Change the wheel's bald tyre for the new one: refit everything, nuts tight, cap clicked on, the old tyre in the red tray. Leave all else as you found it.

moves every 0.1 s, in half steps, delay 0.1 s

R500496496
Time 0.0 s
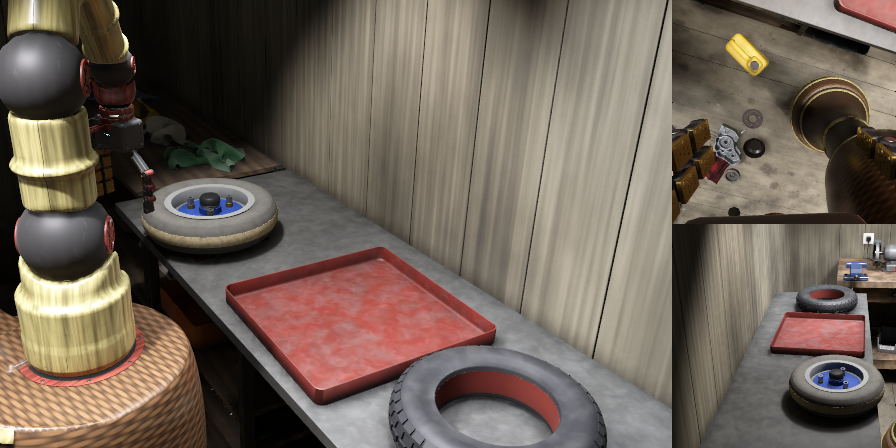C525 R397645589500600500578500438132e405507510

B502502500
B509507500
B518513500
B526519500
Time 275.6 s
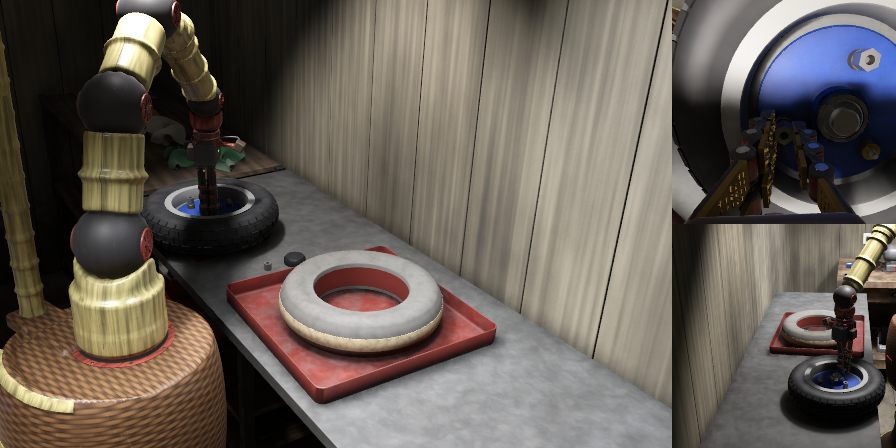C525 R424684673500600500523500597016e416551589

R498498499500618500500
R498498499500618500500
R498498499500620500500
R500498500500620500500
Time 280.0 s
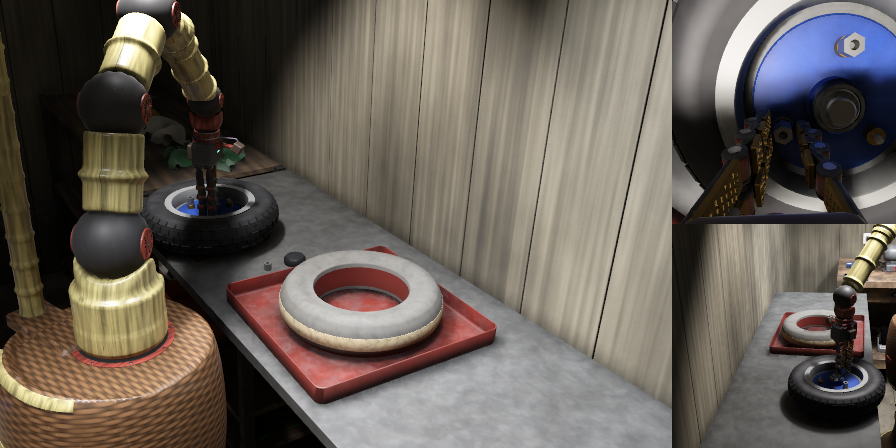C525 R424684674500600500498500600025e416551589

R499496497500382500500
R501496498502382501500
R500496496502392501475
R500496496500432500500
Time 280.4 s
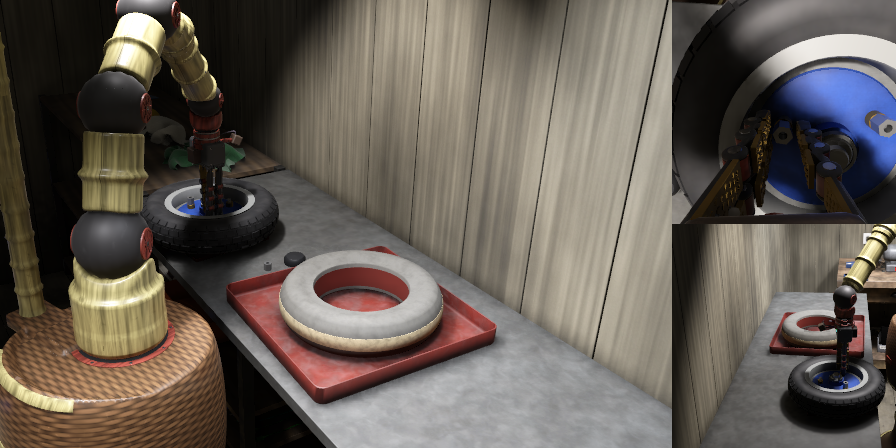C525 R424684674499600500424500565025e416551589

hold
hold
hold
hold
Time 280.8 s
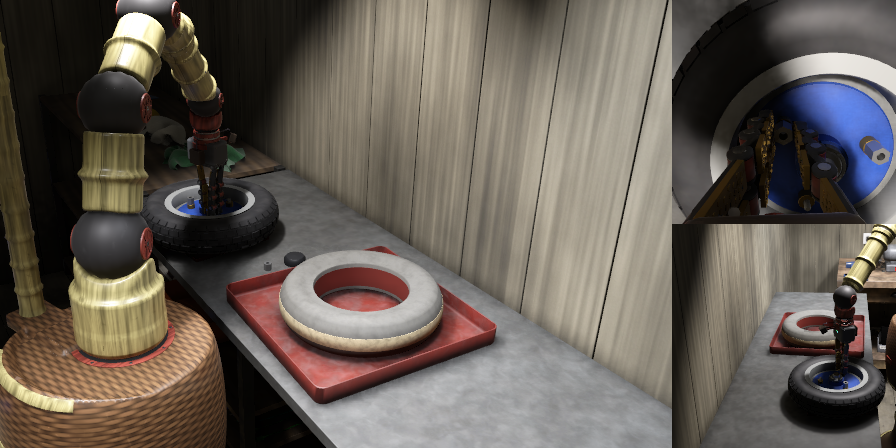C525 R424684673500600500417500556017e416551589

hold
hold
hold
hold
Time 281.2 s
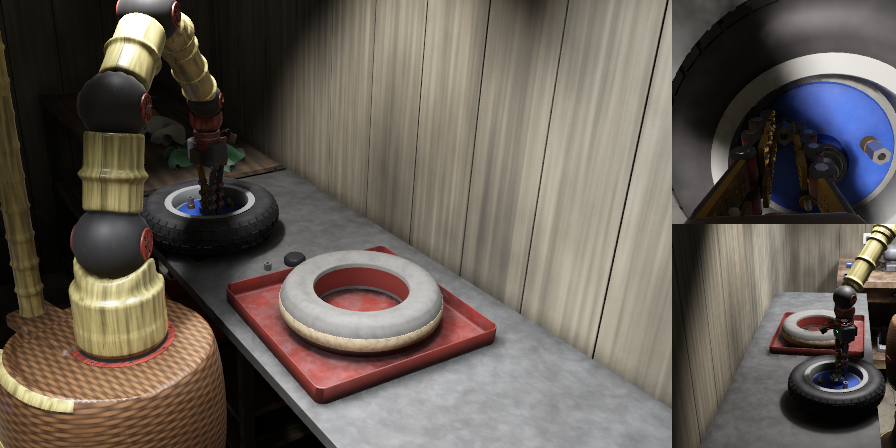C525 R424684673500600500417500556016e416551589

R501496498500548500500
R501496498500596500500
R501496498500614500500
R499496497500616500500
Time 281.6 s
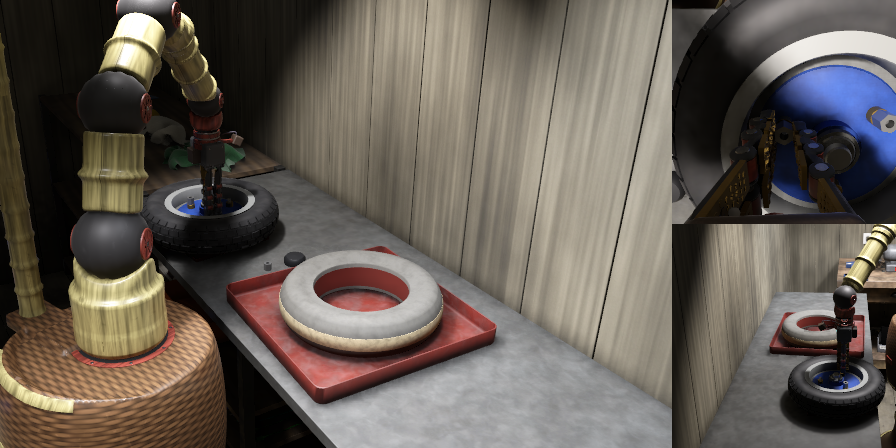C525 R424684673500600500460500592016e416551589

R499496497500616500500
R499496497500616500500
R501496498500618500500
R501496498500618500500
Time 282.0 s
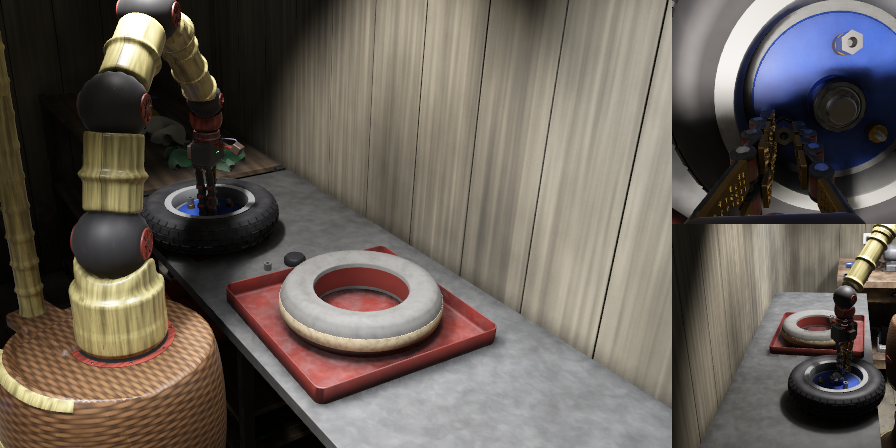C525 R424684673500600500544500590016e416551589

R501496498500616500500
R501496498500616500500
R501496498500618500500
R499496497500618500500
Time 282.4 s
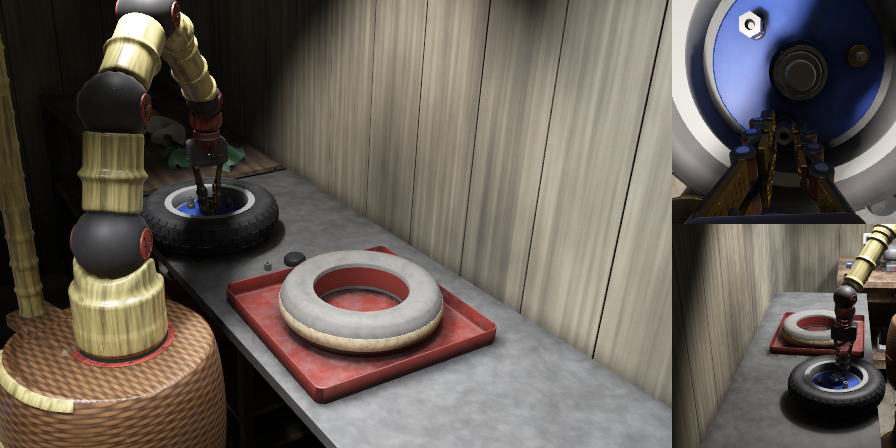C525 R424684673500600500597500523016e416551589

R499496497500616500500
R499496497500616500500
R501496498499616502500
R501496498499616502500
